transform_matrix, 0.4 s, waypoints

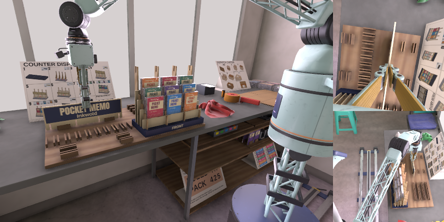R 902 524 115, 0 0 -100, 87 -49 0, 4. Base. Camera 258 1009 354, 42 -84 -34, -89 -46 4
matrix: 0.493 0.870 0.004 0.902 0.870 -0.493 0.003 0.524 0.005 0.002 -1.000 0.115; gripper: 0.004
base: 0.000 0.000 0.000

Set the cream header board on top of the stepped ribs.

matrix: 0.493 0.870 0.004 0.831 0.870 -0.493 0.003 0.452 0.005 0.002 -1.000 0.230; gripper: 0.000
